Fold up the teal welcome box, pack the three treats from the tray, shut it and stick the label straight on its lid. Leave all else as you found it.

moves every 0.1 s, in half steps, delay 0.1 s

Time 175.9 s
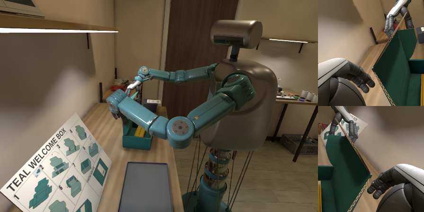C522 R467607527513593466423487437058t515510624i521583625m504583625e547575577 L460607457519593531562513423057t515489625i521417625m504417625e525581387

R500500500 L501502503
R499498486 L503500518
R500498468 L508498535
R499498458 L509498544
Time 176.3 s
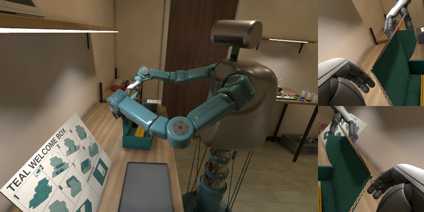C522 R467607525512593466423487437058t515510624i521583625m504583625e547575576 L461607459519593531562513423057t515489625i521417625m504417625e524581388

R500498456499498502500 L508498546502498501500
R500498456e492496486 L509496549
R503498458 L514498545
R523502472496502502500t501502500 L531504527503498502500
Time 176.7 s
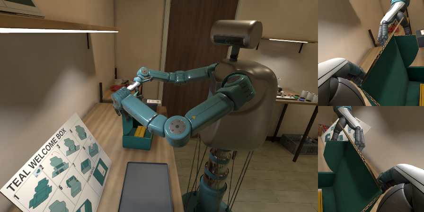C522 R467607516512593466424486436059t514509624i521583625m504583625e545575573 L463607469519593532563514423059t514491624i521417625m504417625e523582393

R547512486493504505500 L550512506509496505500t502498500
R562520496491504508500 L561518494509496508500e546524444
R562524496491504508500t502504501 L562526492509496508500t503497500
R557534498491504508500 L557534493510496506500
